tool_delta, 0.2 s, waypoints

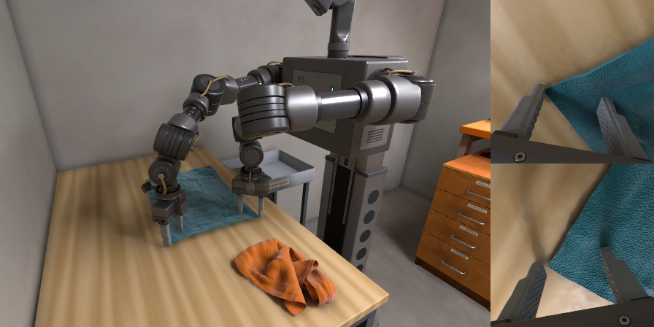R -209 500 654, 0 100 0, 27 0 96, 59. L 17 500 773, 0 100 0, -96 0 28, 57. Base. Camera 1320, 0 39 92, 100 0 0

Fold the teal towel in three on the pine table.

R500500500 L500500500 B500500500
